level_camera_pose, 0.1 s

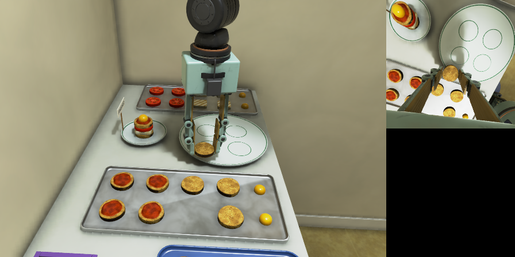R 43 455 617, 0 100 -2, 99 1 16, 54. Camera 521, 2 55 83, 100 -3 0
R511614404500600498599501516054

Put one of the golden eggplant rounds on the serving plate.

R512614419500600500599500510053
